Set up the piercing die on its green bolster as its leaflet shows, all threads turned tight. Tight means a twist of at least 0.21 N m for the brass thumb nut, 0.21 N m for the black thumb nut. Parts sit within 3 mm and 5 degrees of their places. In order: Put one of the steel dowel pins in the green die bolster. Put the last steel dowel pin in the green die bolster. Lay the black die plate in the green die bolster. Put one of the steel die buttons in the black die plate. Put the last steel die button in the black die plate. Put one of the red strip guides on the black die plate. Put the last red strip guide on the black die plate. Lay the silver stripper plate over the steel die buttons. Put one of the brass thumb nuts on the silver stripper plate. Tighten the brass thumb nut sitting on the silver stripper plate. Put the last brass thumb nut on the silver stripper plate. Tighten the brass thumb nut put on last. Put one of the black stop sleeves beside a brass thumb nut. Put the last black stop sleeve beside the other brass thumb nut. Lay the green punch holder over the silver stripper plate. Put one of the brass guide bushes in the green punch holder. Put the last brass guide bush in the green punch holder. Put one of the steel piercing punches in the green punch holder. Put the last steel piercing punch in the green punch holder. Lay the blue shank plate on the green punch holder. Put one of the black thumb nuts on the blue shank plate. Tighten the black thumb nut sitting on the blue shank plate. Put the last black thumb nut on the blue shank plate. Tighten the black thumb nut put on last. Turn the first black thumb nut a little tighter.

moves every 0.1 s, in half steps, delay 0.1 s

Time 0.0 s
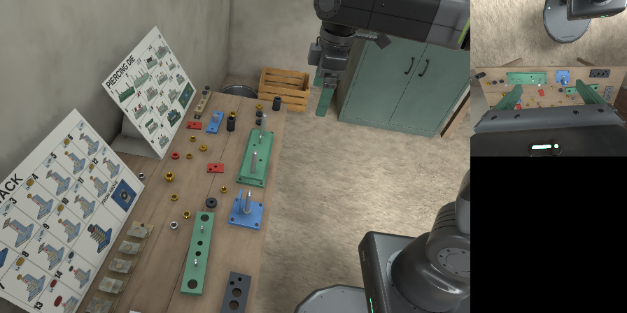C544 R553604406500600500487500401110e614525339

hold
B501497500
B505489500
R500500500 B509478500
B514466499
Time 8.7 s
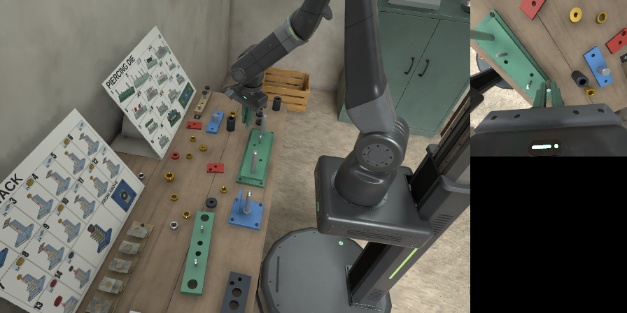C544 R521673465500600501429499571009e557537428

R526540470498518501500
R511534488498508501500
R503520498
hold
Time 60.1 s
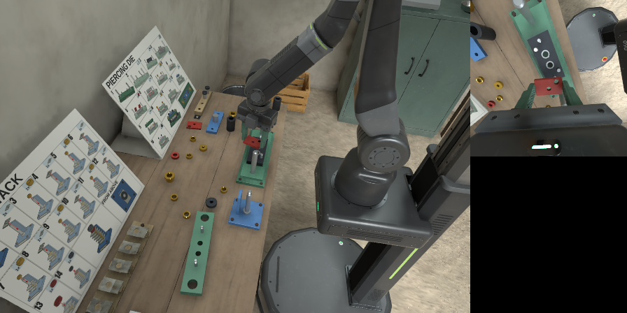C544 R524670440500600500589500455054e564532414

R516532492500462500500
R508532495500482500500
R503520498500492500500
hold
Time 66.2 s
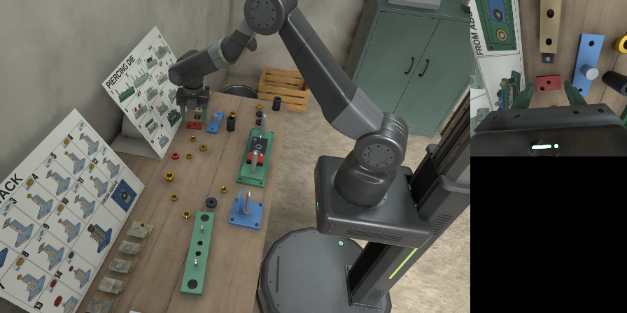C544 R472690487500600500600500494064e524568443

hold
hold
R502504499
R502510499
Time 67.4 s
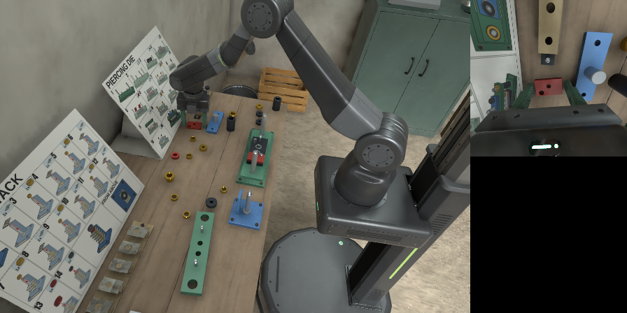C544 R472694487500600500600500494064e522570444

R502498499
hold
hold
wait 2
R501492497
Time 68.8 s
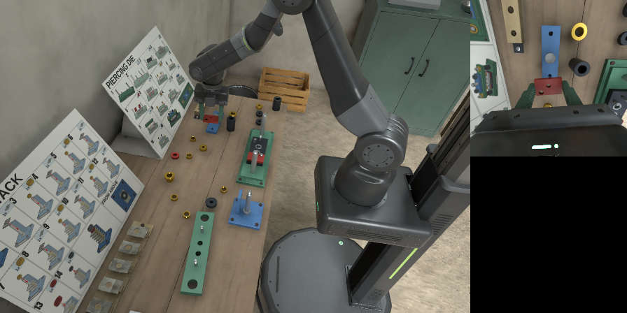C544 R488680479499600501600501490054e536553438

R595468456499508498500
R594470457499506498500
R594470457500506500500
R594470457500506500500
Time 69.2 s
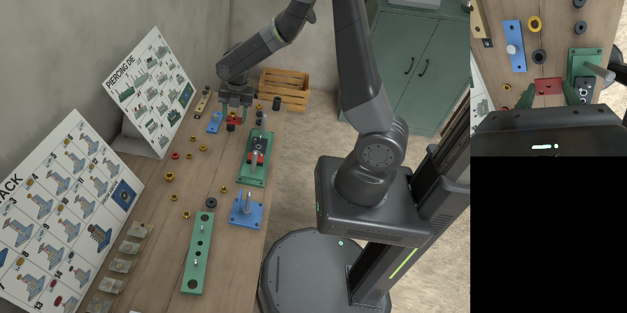C544 R510673469499600500599501484054e550542431

R589476458499506498500
R577502465499506498500
R561528473
R534538483500502500500
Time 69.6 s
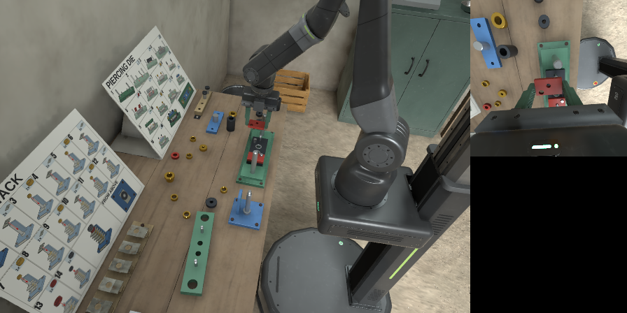C544 R528671461499600500598501480054e562534425

R514534491
R505520497
hold
hold
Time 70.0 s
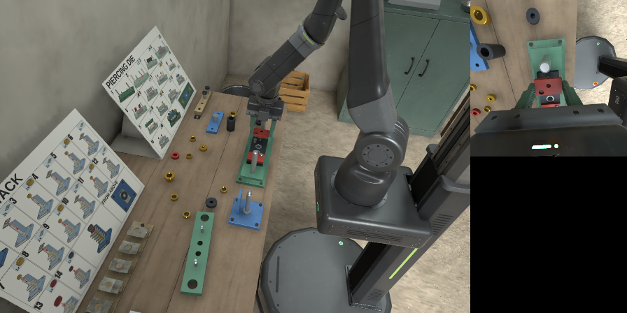C544 R531677460500600500598500480054e559536427

R500498500
hold
hold
R500500500
hold
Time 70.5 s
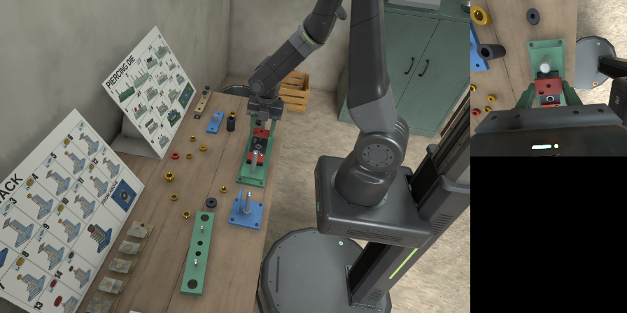C544 R531677460499600500598500480054e559536427

hold
hold
R502502499
R501506497
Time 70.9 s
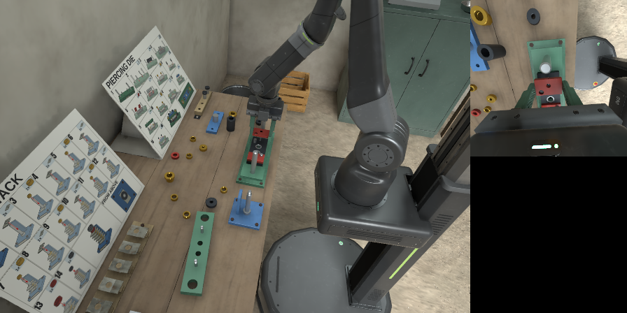C544 R531678460499600500598501480054e559536428

R501508497499500498500
R501508497
R502510499
R502510499
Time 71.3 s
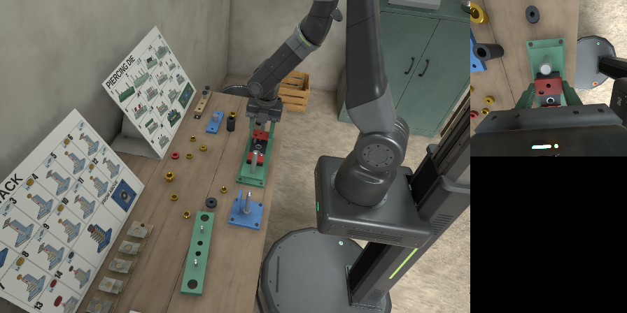C544 R531680460500600499598500480054e557538429

R502510499
R502510499
R502510499
R500508500
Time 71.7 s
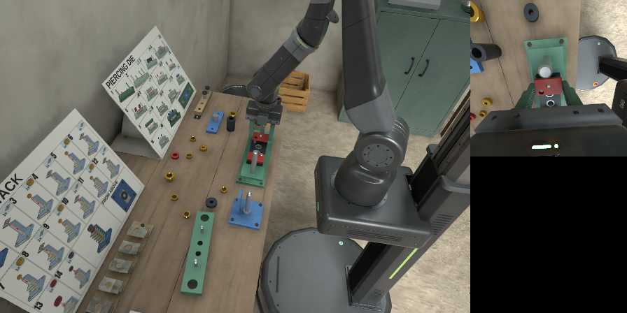C544 R531682460500600499598500480054e554539430

R500508500
R502510499
R502512499
R501510497
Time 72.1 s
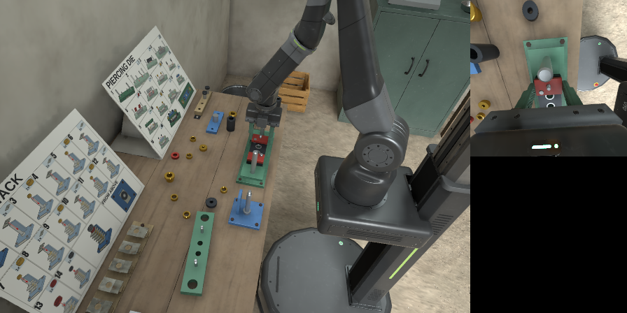C544 R531684460500600499598500480054e552540431

hold
hold
hold
R502498499500500500500
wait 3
R500500500500500500510
R500500500500500500507
hold
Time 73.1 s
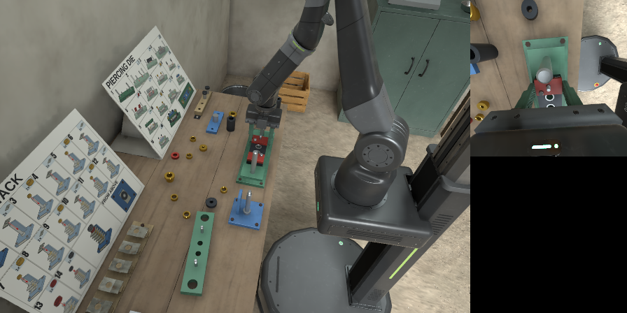C544 R531685460500600500598500480054e551541431

R501502497
hold
hold
R502496499
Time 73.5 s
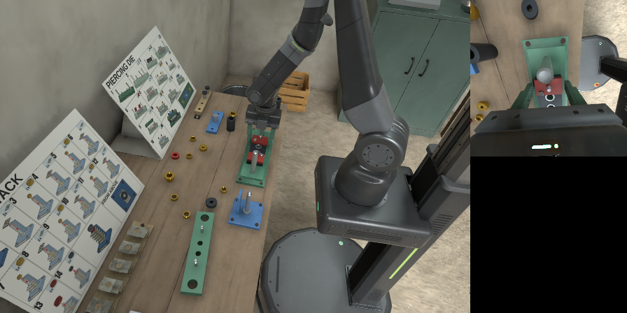C544 R531686460500600500598500479064e551541432

R502482499
R498466494500502500500
R490450473500508500500
R481442451500514500503
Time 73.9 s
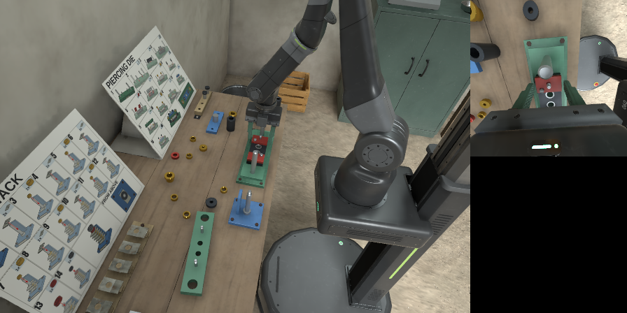C544 R531682460500600500598500479061e554539430

R472440430500520500500
R466444420500524500500
R465448415500524500500
R464456414500526500500
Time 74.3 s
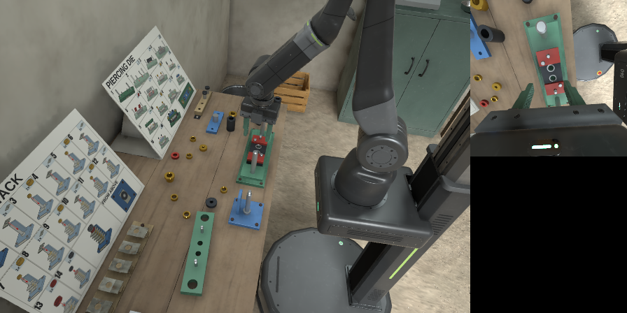C544 R526671448500600500595500468061e564532417

R461474409498528501500
R458492404498528501500
R457506402498528501500
R457512402497528499500
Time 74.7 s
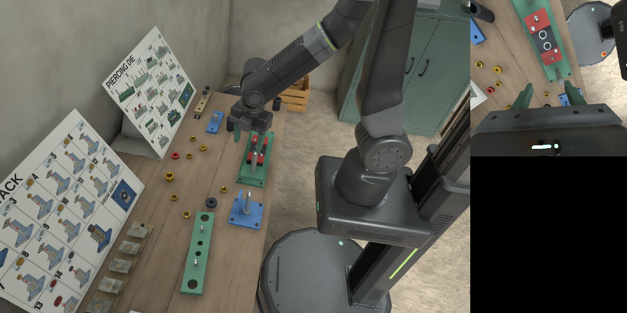C544 R517664427500600501585501448064e568530407

R457516402497530499500
R459518401500530500500
R457518399500528500500
R456518400498528501500
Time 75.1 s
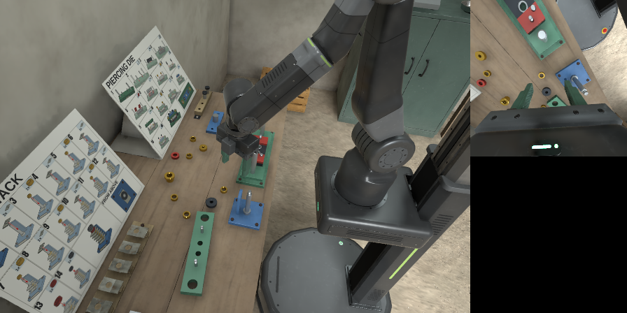C544 R508666408500600500574500432064e561533398

R457518402498530501500
R457516402498530501500
R457516402498530501500
R457518402498528501500
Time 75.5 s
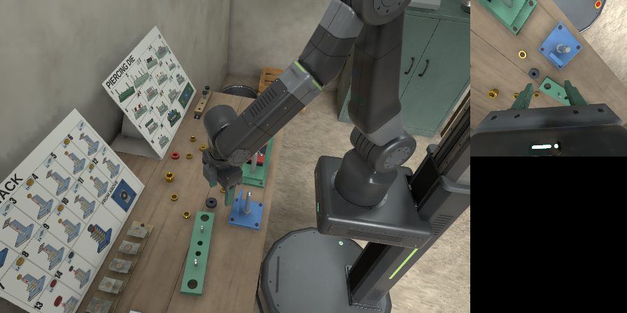C544 R498670384500600501555501416064e554538387

R460518402498528501500
R460516402498530501500
R458516404498530501500
R458516404498528501500
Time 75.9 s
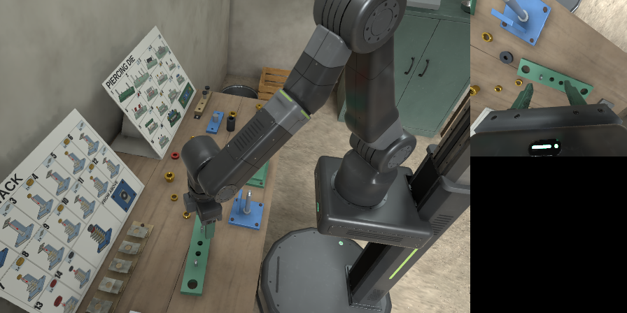C544 R490674365500600501538501408064e547544376

R458516404498528501500
R458514404498528501500
R458514404498528501500
R461514404498528501500
